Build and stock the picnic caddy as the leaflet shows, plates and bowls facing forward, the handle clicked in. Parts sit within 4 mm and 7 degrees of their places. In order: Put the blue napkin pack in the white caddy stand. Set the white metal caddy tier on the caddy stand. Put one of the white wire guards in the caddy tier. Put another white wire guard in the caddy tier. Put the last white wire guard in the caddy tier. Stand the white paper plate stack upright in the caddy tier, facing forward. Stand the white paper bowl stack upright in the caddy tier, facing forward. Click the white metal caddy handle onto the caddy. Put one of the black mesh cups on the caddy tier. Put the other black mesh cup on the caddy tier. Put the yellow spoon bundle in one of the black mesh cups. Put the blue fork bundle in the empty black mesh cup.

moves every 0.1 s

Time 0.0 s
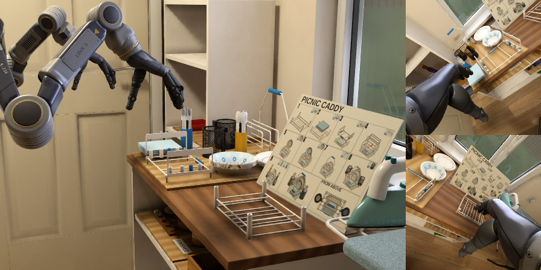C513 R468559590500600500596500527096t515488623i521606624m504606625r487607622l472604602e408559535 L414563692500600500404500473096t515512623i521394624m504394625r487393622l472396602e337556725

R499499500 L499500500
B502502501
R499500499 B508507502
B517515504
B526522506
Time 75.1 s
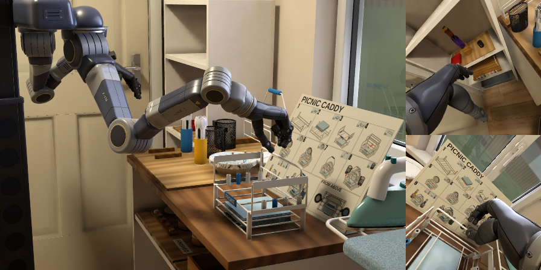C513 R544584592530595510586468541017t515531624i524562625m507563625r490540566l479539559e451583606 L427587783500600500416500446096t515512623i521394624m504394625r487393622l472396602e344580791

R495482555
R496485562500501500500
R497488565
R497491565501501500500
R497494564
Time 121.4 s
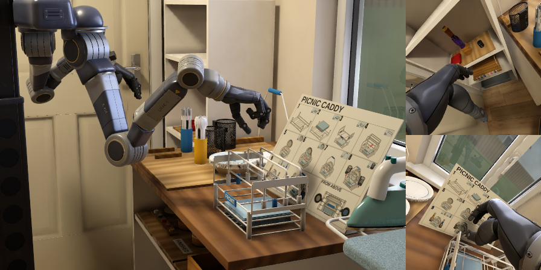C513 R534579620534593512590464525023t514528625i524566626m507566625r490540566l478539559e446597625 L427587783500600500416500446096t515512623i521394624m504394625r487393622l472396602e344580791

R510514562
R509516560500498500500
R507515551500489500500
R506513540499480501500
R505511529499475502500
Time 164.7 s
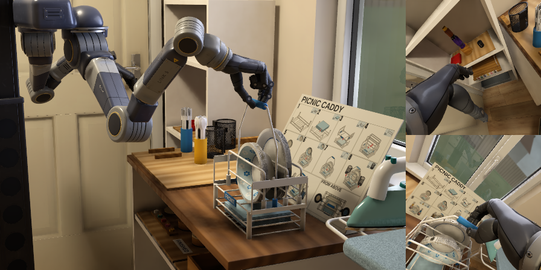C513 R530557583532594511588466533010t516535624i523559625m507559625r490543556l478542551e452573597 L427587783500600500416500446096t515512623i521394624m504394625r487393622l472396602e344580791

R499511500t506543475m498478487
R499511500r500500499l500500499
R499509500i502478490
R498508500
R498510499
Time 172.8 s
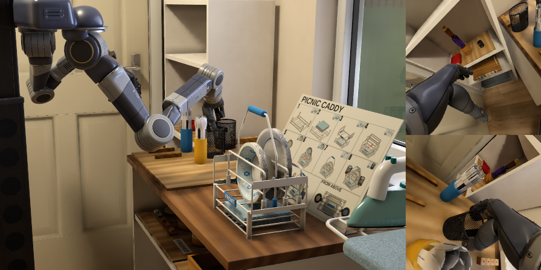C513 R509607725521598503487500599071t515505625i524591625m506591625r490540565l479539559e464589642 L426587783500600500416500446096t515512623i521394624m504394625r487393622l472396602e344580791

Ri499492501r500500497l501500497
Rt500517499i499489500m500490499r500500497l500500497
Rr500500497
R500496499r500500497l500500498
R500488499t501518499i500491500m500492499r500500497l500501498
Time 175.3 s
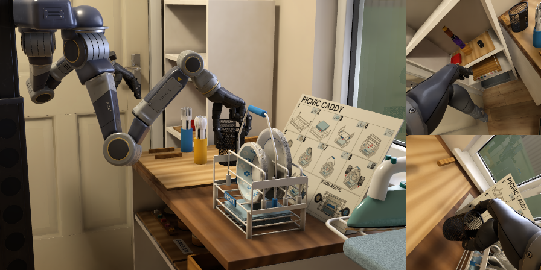C513 R519589641512598482589498546069t515505624i524589626m506589625r490542556l478542551e443597624 L426587783500600500416500446096t515512623i521394624m504394625r487393622l472396602e344580791

R496499457499513502500
R499502461499508501500
R501505471500504500500t502518499l500500499
R502506482
R502505490
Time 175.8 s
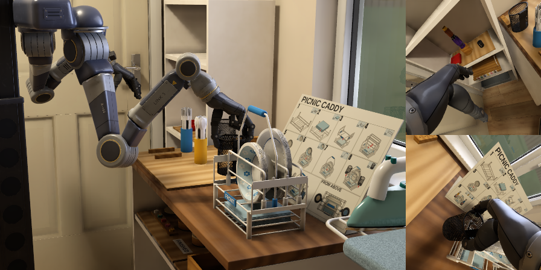C513 R518591623507598481594500533069t515505624i524589625m506589625r490542556l478542551e440597622 L426587783500600500416500446096t515512623i521394624m504394625r487393622l472396602e344580791

R500502496499500500500
R499499500
hold
hold
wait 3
R499499501t500518499i499491500r500501500
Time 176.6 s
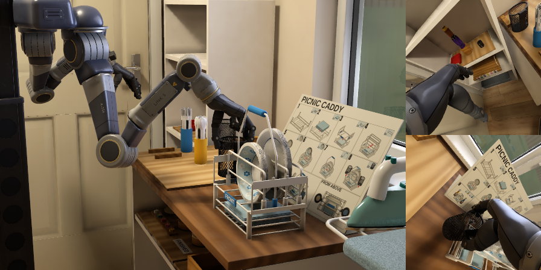C513 R519592623507598480594500533069t516505624i524589625m506589625r490542556l478542551e440597622 L426587783500600500416500446096t515512623i521394624m504394625r487393622l472396602e344580791

hold
hold
hold
R500500496502499500500
R500502494503498500500
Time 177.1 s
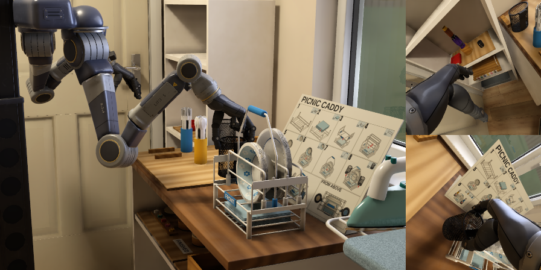C513 R519592622507598482594500534069t515505624i524589625m506589625r490543556l478542550e440597622 L426587783500600500416500446096t515512623i521394624m504394625r487393622l472396602e344580791

R500504494503499501500
R499505496
R499506498501500500500
R499508499
R499508500499500500500
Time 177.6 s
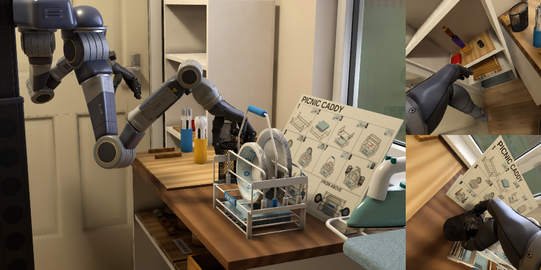C513 R519596621506598484594499535069t515505624i524589625m506589625r490543556l478542550e439598622 L426587783500600500416500446096t515512623i521394624m504394625r487393622l472396602e344580791

R499508500498500499500
R499507500498500499500
R499506501498500499500
R499503501
Rt499518499
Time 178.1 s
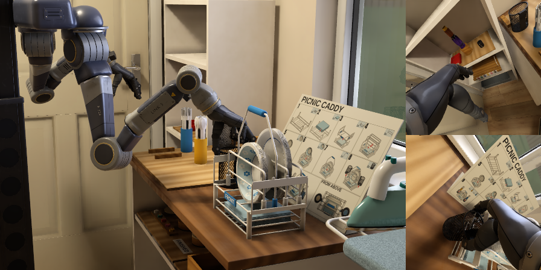C513 R519599621508598481594500535069t515505624i524589625m506589625r490543556l478542550e436600625 L426587783500600500416500446096t515512623i521394624m504394625r487393622l472396602e344580791

hold
hold
Rt500509500i500496500m500496500
Rt501500500i500500501m500499500
Rt501498500i500501500m500501500
Rt500497500i500502500m500503500
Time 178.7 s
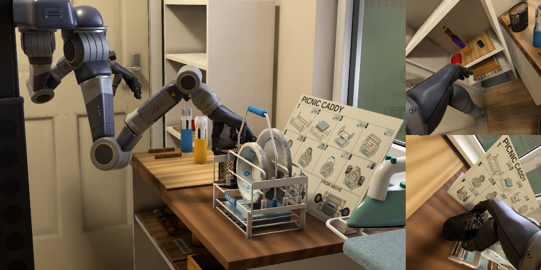C513 R519599621508598481594499535072t515503624i524591626m506590625r490543556l478542550e436600625 L426587783500600500416500446096t515512623i521394624m504394625r487393622l472396602e344580791

Rt500497500i500504500m500504500
Rt500493500i500508500m500507500r500499502l500499501
Rt500492500i500508500m500508500r500500504l501498505
Rr500499504l501499504
Ri499501500r500497504l501498504
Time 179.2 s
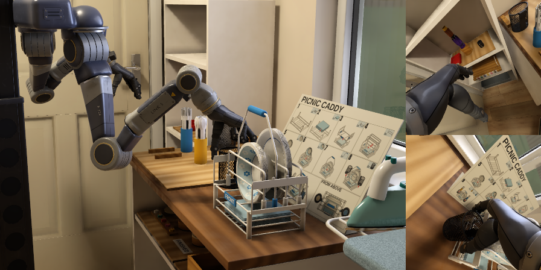C513 R519599621508598481594499535091t515494624i524600626m506599625r490543560l478540554e436600625 L426587783500600500416500446096t515512623i521394624m504394625r487393622l472396602e344580791

Rr500497504l500499504
Rr500499505
Rl500501503
Rr500500502l501500502
Rr500500501
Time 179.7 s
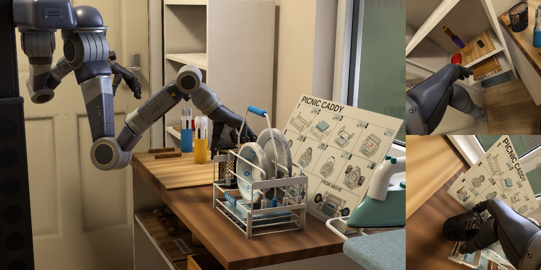C513 R519599621508598481594499535092t515493624i523600626m506600625r490540566l479539559e436600625 L426587783500600500416500446096t515512623i521394624m504394625r487393622l472396602e344580791

hold
R499495499i500501500m500501500
R499487499
R499480505e511492489
R499477514500499500500
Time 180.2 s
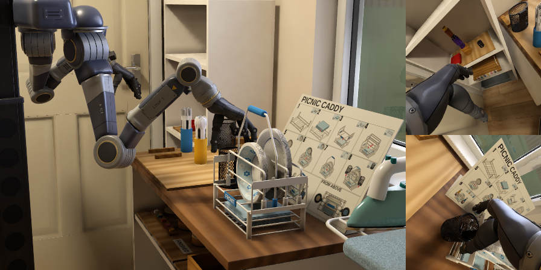C513 R519593623508598481594499535093t515493624i523601626m506601625r490540566l479539560e439598622 L426587783500600500416500446096t515512623i521394624m504394625r487393622l472396602e344580791

R498480529500496499500
R497486546501491498500
R497492557501486498500
R497495561501481498500
R497497561502479497500
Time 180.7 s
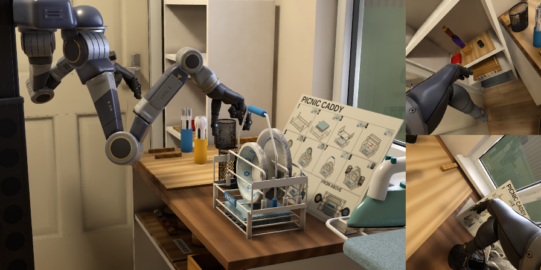C513 R519587651515598485582496557093t515493624i523601626m506601625r490540566l479539560e445596624 L426587783500600500416500446096t515512623i521394624m504394625r487393622l472396602e344580791

R496498560503479497500e511498507
R497499560503479498500e513496506
R498499560502479498500
R498500560503479498500
R498501560503479499500
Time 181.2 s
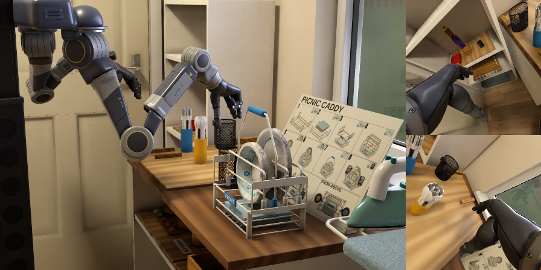C513 R519587685523597496554491584093t515493624i523601626m506601625r490540566l479539560e453594629 L426587783500600500416500446096t515512623i521394624m504394625r487393622l472396602e344580791

R499502560503479499500
R500502559502479498500
R500503559502479499500
R500505560503479499500
R500506560503479499500
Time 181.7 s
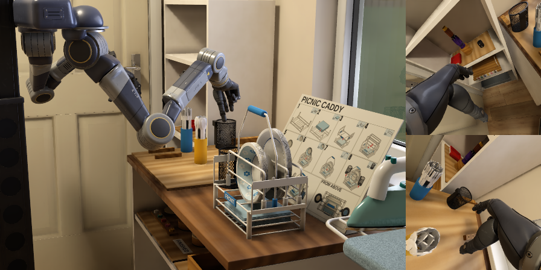C513 R520589718523597509517487598093t515493624i523601626m506601625r490540566l479539560e465588638 L426587783500600500416500446096t515512623i521394624m504394625r487393622l472396602e344580791

R500506559502479500500
R501507558502480500500e523478530
R502508558502482500500e520477533
R501510552502486499500e514480534
R500511542501491499500
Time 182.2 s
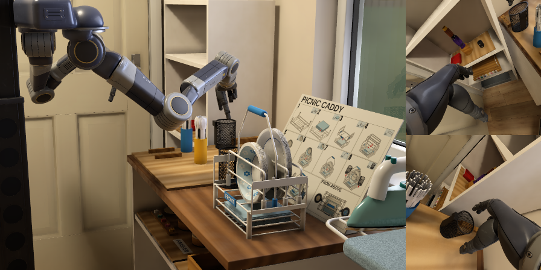C513 R521594749518597517485485598093t515493624i523601626m506601625r490540566l479539560e477576655 L427587783500600500416500445096t515512623i521394624m504394625r487393622l472396602e344580791

R500512528501496499500
R501513512
R501510502501500500500
R500504499
hold
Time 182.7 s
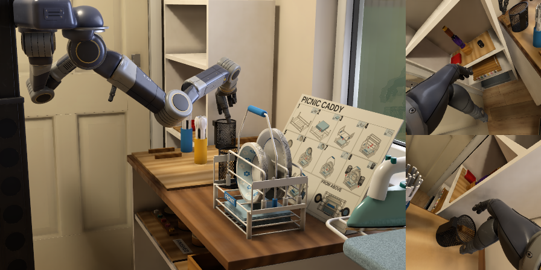C513 R521599755518597518482485597093t515493624i523601626m506601625r490540566l479539560e477575661 L426587783500600500416500446096t515512623i521394624m504394625r487393622l472396602e344580791

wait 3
R500500498
hold
R500499498
hold
R499499499
